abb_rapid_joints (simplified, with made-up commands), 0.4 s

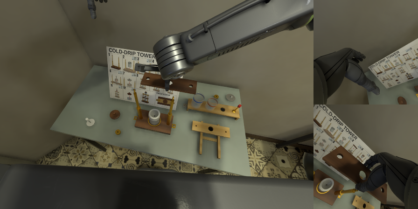R joints 124 18 -116 126 74 -76 119, 433 -24 333, 0 -1 -100, 98 -18 0, 51, tips 13 7 105, 20 70 105, 5 71 105, -9 35 47, -18 35 43. L joints 142 44 -119 102 97 -69 54, 537 189 517, 0 0 -100, -100 0 0, 81, tips 13 10 103, 18 -89 104, 3 -90 105, -11 -90 102, -24 -88 86. Torso joints 766. Base. Head 3 59. Camera 122 4 681, 52 3 -85, 5 -100 0
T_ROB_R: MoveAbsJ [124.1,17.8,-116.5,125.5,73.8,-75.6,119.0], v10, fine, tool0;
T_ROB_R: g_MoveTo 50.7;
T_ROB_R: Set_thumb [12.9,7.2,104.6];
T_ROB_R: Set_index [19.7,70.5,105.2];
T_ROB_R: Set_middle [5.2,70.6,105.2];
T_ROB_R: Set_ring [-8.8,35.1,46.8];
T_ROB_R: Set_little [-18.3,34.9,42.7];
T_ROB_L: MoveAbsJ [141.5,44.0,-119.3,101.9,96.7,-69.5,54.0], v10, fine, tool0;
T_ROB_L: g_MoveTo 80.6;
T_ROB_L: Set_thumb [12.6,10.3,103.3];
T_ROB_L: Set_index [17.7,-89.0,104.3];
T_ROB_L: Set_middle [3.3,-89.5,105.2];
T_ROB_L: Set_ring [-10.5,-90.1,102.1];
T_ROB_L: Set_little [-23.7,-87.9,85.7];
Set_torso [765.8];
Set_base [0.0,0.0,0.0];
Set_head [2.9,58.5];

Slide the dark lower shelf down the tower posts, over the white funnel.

T_ROB_R: MoveAbsJ [123.9,3.8,-118.8,120.0,75.4,-71.9,127.5], v200, fine, tool0;
T_ROB_R: g_MoveTo 35.9;
T_ROB_R: Set_thumb [12.9,29.2,101.6];
T_ROB_R: Set_index [19.0,58.9,104.3];
T_ROB_R: Set_middle [4.6,60.0,103.2];
T_ROB_R: Set_ring [-9.0,35.3,46.6];
T_ROB_R: Set_little [-18.0,34.9,42.6];
T_ROB_L: MoveAbsJ [141.5,43.8,-119.2,101.8,96.8,-69.4,54.1], v10, fine, tool0;
Set_base [0.0,0.1,0.0];
Set_head [2.9,58.4];
